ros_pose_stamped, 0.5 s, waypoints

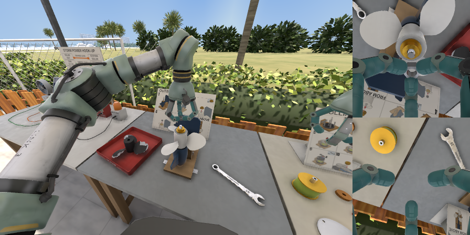R 428 -426 296, 0 0 -100, 29 96 0, 46, tips 0 -31 133, 27 16 133, -26 16 133. L 505 28 290, 0 0 -100, -67 74 0, 14, tips 0 16 132, 13 -7 132, -13 -7 132. Base. Camera 116 7 535, 85 9 -52, 10 -100 0
right_pose: {position: {x: 0.4277, y: -0.4264, z: 0.2956}, orientation: {x: 0.146, y: 0.989, z: 0.002, w: 0.001}}
right_gripper: {position: 0.0458}
right_thumb: {thumb_x: 0.0000, thumb_y: -0.0311, thumb_z: 0.1329}
right_index: {index_x: 0.0266, index_y: 0.0158, index_z: 0.1325}
right_middle: {middle_x: -0.0264, middle_y: 0.0157, middle_z: 0.1326}
left_pose: {position: {x: 0.5049, y: 0.0279, z: 0.2903}, orientation: {x: 0.358, y: -0.934, z: -0.001, w: 0.002}}
left_gripper: {position: 0.0140}
left_thumb: {thumb_x: 0.0000, thumb_y: 0.0156, thumb_z: 0.1317}
left_index: {index_x: 0.0126, index_y: -0.0070, index_z: 0.1321}
left_middle: {middle_x: -0.0129, middle_y: -0.0074, middle_z: 0.1319}
base: {forward: 0.0000, left: 0.0000, turn_left: 0.000}

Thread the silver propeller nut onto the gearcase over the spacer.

right_pose: {position: {x: 0.4276, y: -0.4264, z: 0.2956}, orientation: {x: 0.146, y: 0.989, z: 0.002, w: 0.001}}
right_gripper: {position: 0.0463}
right_thumb: {thumb_x: 0.0000, thumb_y: -0.0312, thumb_z: 0.1324}
right_index: {index_x: 0.0262, index_y: 0.0158, index_z: 0.1329}
right_middle: {middle_x: -0.0267, middle_y: 0.0156, middle_z: 0.1319}
left_pose: {position: {x: 0.5036, y: 0.0272, z: 0.2671}, orientation: {x: 0.356, y: -0.934, z: -0.001, w: 0.000}}
left_gripper: {position: 0.0002}
left_thumb: {thumb_x: 0.0000, thumb_y: 0.0104, thumb_z: 0.1288}
left_index: {index_x: 0.0049, index_y: -0.0026, index_z: 0.1270}
left_middle: {middle_x: -0.0052, middle_y: -0.0029, middle_z: 0.1269}
base: {forward: 0.0003, left: 0.0001, turn_left: 0.000}
